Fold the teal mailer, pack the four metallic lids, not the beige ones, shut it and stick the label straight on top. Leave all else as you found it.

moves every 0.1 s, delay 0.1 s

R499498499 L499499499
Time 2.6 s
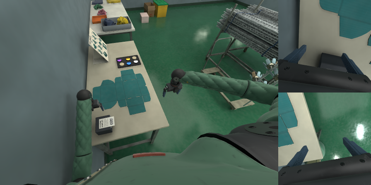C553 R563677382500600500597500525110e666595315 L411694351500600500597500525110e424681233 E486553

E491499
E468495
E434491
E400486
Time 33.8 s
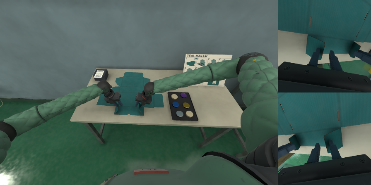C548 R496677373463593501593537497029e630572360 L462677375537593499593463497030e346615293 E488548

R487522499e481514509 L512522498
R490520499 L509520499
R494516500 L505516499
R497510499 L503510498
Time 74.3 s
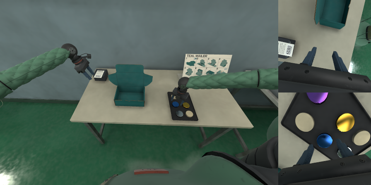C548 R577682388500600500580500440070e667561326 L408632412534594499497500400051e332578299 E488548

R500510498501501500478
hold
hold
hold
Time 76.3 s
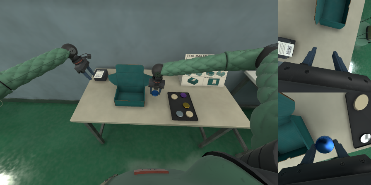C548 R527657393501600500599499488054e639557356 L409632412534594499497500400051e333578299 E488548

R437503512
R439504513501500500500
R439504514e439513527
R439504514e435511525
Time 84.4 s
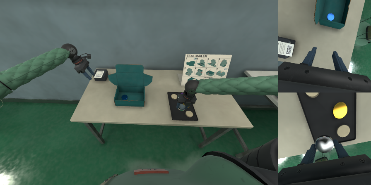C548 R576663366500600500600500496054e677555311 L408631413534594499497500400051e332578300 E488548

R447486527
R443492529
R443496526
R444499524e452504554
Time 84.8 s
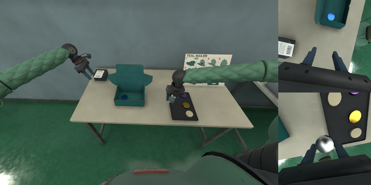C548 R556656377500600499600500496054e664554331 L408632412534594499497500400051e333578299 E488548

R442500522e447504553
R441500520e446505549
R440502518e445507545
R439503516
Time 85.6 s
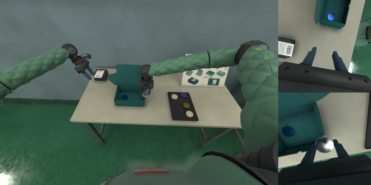C548 R504659392500600500600499496054e616559369 L409632412534594499497500400051e333578298 E488548

R440506504e441513523
R438506503e437514521
R454505502e451512514
R476501500
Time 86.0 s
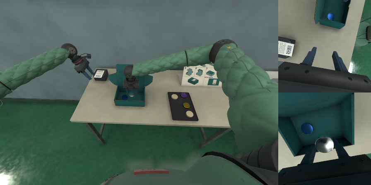C548 R478662394501600500600499496054e594563377 L409632412534594499497500400051e333578298 E488548

hold
R503498499
hold
R501511499
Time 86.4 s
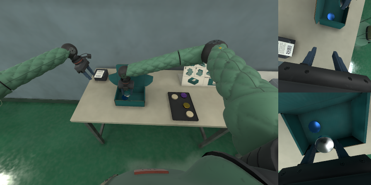C548 R476662394500600500600500496054e594563377 L409632411534594499497500400051e333578298 E488548

R501531499
R501547499e487529499
R501548500e487530498
R502540499e488526498
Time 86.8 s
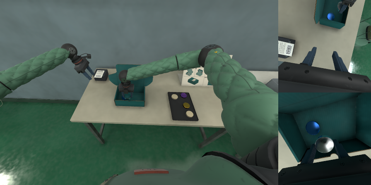C548 R475676395501600500600499496054e590572377 L409632412534594499497500400051e333578298 E488548

R502529499e490520498
R502517499e491514499
R501508499e492508500
R501503499500500500511e494507500
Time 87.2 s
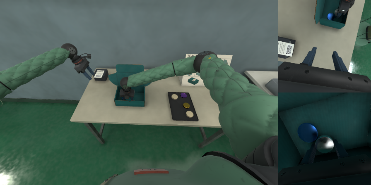C548 R476687394500600500600500496054e588577376 L409632411534594499497500400051e333578298 E488548

Re495505500
hold
hold
R501488499
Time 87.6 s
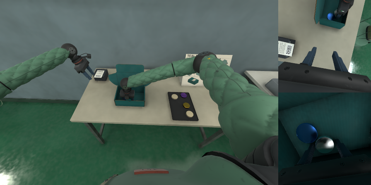C548 R476688395500600500600500496065e588578376 L409632412534594499497500400051e333578298 E488548

R501470499
R501453499e505479503
R501444499e507473503
R515450498e518476499
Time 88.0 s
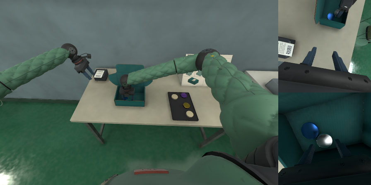C548 R476678394500600500600500496065e591572376 L409632411534594499497500400051e333578298 E488548

R540469496e536482492
R559484495e550489485
R566487495e555491480
R565487495e554491477
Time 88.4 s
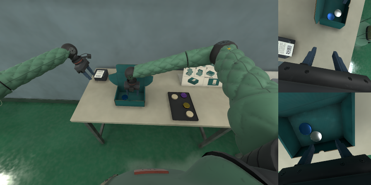C548 R493662393500600500600500496065e613561371 L409632412534594499497500400051e333578298 E488548

R565488495e553492474
R564490494500500500504e550492472
R565490494e549492469
R564491494e546494467
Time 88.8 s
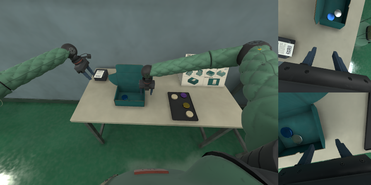C548 R519658392499600500600501496069e636556358 L409632412534594499497500400051e333578298 E488548

R565492494e547495463
R565493494e543495462
R566494493e541494460
R564496493
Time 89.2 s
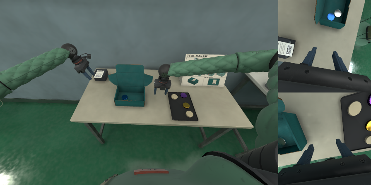C548 R543656390499600500600501496069e653554344 L409632412534594499497500400051e333578298 E488548

R564496492
R565496492
R564498493
R563502493
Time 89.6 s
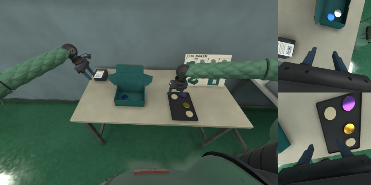C548 R573654387499600500600501496069e673553318 L408632412534594499497500400051e332578299 E488548

R563508493
R550521494e511500479
R531540496
R514539498
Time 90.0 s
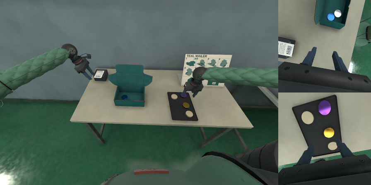C548 R595659386499600500600501496069e680553306 L408632412534594499496500400051e332579299 E488548

R504523498
hold
R499497499
hold
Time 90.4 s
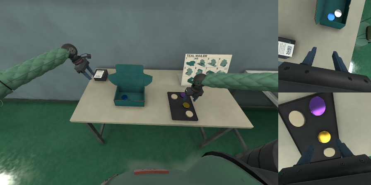C548 R599670385500600500600500496069e679555306 L408632412534594499497500400051e332578299 E488548

hold
hold
R498498499
hold
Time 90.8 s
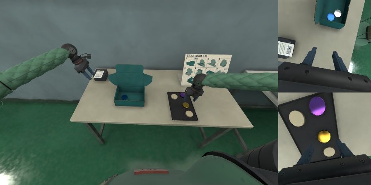C548 R599670385500600500600500496069e679555307 L408632412534594499497500400051e332578299 E488548

hold
R499498499
hold
R499501499
R500518499
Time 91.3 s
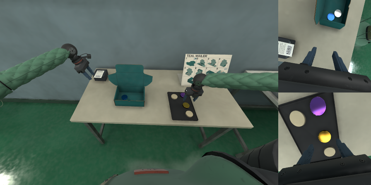C548 R599670385500600500600500496069e679555307 L408632412534594499497500400051e332578299 E488548

R500535499
R500540499
R499532499500499500500
R499520498
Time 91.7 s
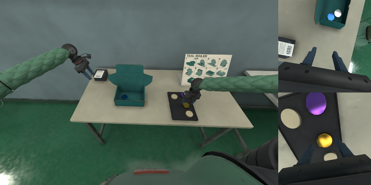C548 R599683385500600500600500496069e676559313 L408632412534594499497500400051e332578299 E488548

R500509498500500500478e492504513
R500502498e494499511
Re494501510
hold
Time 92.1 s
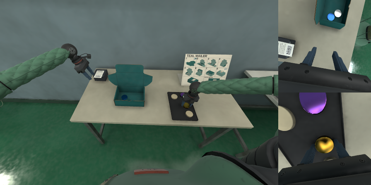C548 R599688385500600500600500497055e675559315 L408631412534594499497500400051e332578299 E488548

R499496499
R499486499
R499473499500500500490
R499455499
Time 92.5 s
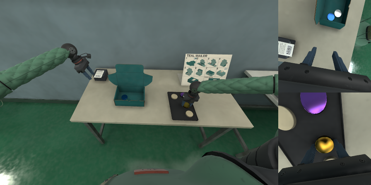C548 R599686385500600500600500497055e675558314 L408631412534594499497500400051e332578299 E488548

R497442499
R483440500
R467451502e492490517
R451467504
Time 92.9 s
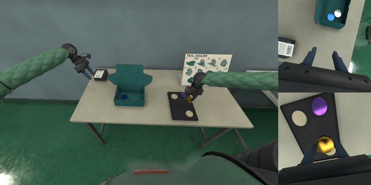C548 R594663386499600500600501497054e678553309 L408631412534594499497500400051e332578299 E488548

R440480506
R435491506
R435495505e464502554
R436497504501500500500e460501554
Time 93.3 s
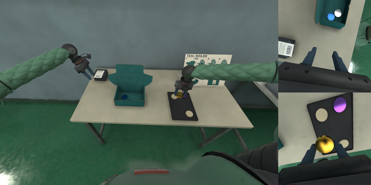C548 R570656388500600499600500497054e667553327 L408632412534594499497500400051e332579299 E488548

R435498504e454503555
R435499505e451505553
R435501507e450506550
R435502509e446509548
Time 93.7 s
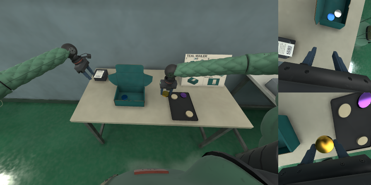C548 R543656390500600500600500497054e649554347 L408632412534594499497500400051e332579299 E488548

R435502511e442509546
R435503513e441511542
R437504514e440511538
R439505516e439512534
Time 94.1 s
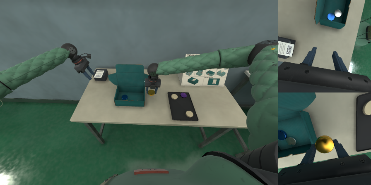C548 R516658395500600500600500497054e627557364 L409632412534594499497500400051e333578298 E488548

R440506518e439513530
R440507519e437514527
R443507518e439513523
R465504511
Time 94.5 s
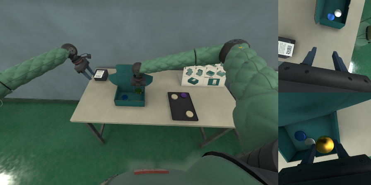C548 R491661403500600500600500497054e603561374 L409632412534594499497500400051e333578298 E488548

R488501504
hold
hold
hold
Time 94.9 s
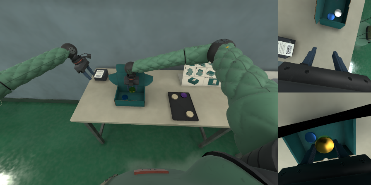C548 R485662405500600500600500497054e601561375 L409632411534594499497500400051e333578298 E488548

hold
R501499499
R502500499
hold
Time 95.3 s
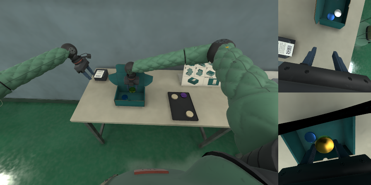C548 R485662405500600500600500497054e600562375 L409632412534594499497500400051e333578298 E488548

R503499499
R502498499
hold
R501508499
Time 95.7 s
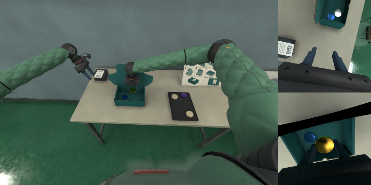C548 R486662405500600500600500497054e601562375 L409632411534594499497500400051e333578298 E488548

R501529500
R501546500e484529501
R501549500e484530500
R501540500e485525500
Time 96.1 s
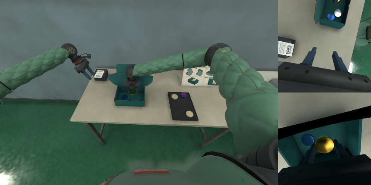C548 R485673405500600500600500497054e598568375 L409632412534594499497500400051e333578298 E488548

R501530498e489521499
R502518499e490515500
R502509499
R501503500500500500511
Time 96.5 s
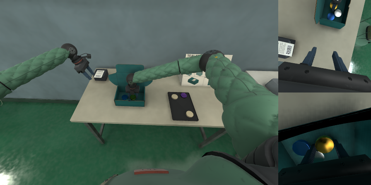C548 R486687405500600500600500497054e595575374 L409632411534594499497500400051e333578298 E488548

hold
hold
hold
R501490499
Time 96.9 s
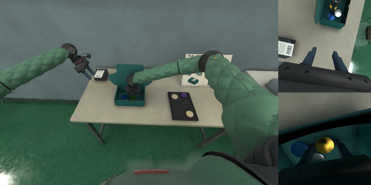C548 R486688405500600500600500497065e595575375 L409632412534594499497500400051e333578298 E488548

R501472499
R501454499e505480502
R501444499e505473503
R511448495e515475499
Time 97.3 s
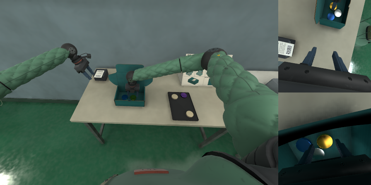C548 R486679405500600500600500497065e598571375 L409632411534594499497500400051e333578298 E488548

R534464488e532484491
R554480482e547490483
R561486480e553490478
R561486481e550492476
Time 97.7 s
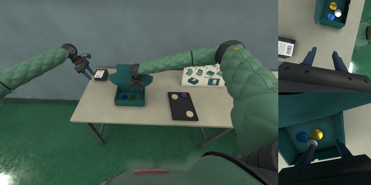C548 R498663402500600500600500497065e612561371 L409632412534594499497500400051e334578298 E488548

R560487485e550492473
R561489490500500500504e547493471
R562490495e545493469
R562492500e540496469
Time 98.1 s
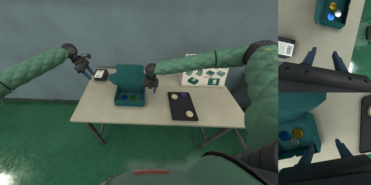C548 R525658396499600501600501497065e640556355 L409632412534594499497500400051e333578298 E488548

R562493505e537496469
R563494510e533495470
R562495513
R560496514
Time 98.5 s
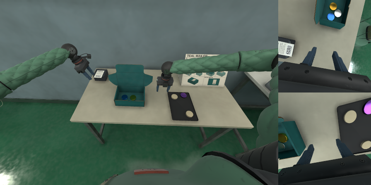C548 R552655399499600500600501497069e657553340 L409631412534594499497500400051e332578299 E488548

R559496515
R560497516e518497478
R560498516e515498480
R558501516e511500485
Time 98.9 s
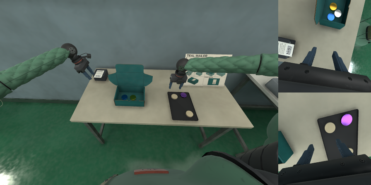C548 R577655406499600500600501497069e667552327 L408632412534594499497500400051e332578299 E488548

R558508515e508503488
R550519514
R531537508
R514542502
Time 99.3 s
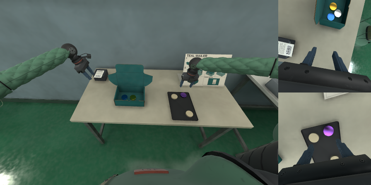C548 R597659412499600500600501497069e671553321 L408631412534594499497500400051e332578299 E488548

R503525500500500499500
hold
hold
hold
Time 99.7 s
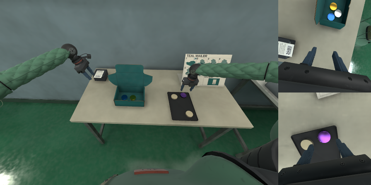C548 R601670413500600500600500497069e670556323 L408632412534594499497500400051e332578298 E488548

R500498498
hold
R498498499
hold
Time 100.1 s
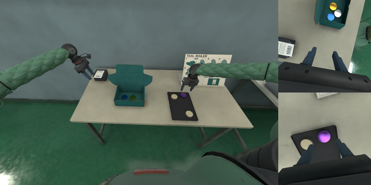C548 R601670413500600500600500497069e670556323 L408632412534594499497500400051e332578299 E488548

hold
hold
R500517499e490505514
R500536499e485512520
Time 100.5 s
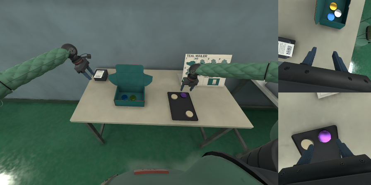C548 R600670413500600500600500497069e669557324 L408632412534594499497500400051e332578299 E488548

R500540499e484516520
R499532499e486514517
R499520499e489510513
R500508499501500500478e491506511
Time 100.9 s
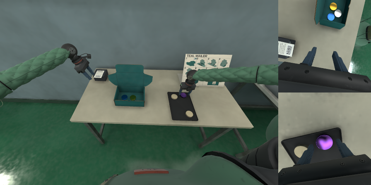C548 R600686413500600500600500497069e665561328 L408632412534594499497500400051e332578298 E488548

R500501498e494504507
R499499498e494505507
Re494505507
R499497500
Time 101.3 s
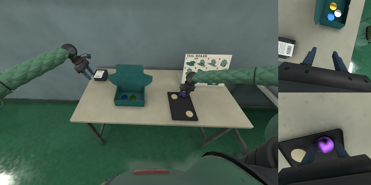C548 R601688413500600500600500497055e665562329 L408632412534594499497500400051e332578298 E488548

R499487500
R499472499500500500490
R499452498e506486494
R497439497e508482491
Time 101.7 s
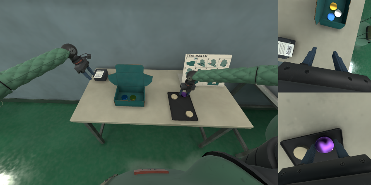C548 R600681413500600500600500497055e668558325 L408632412534594499496500400051e332578298 E488548

R482438494e503485497
R464451489e495490508
R446467485e486493521
R438482482e480499528
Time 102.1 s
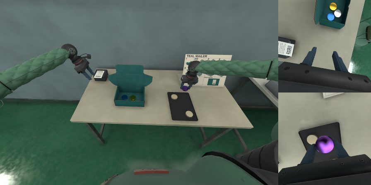C548 R593661411500600501600500497055e670554323 L408632412534594499497500400051e332579299 E488548

R435492481e475503533
R434496480e472502536
R433498479e467505539
R433498480e464504540
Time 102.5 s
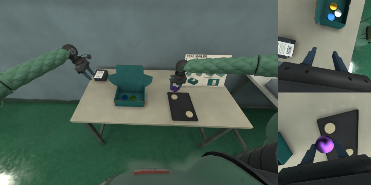C548 R564656402500600500600500497055e659553337 L408632412534594499496500400051e332578299 E488548

R433498482e460504541
R432501482e454506543
R432502485e451510542
R433504489e447511541
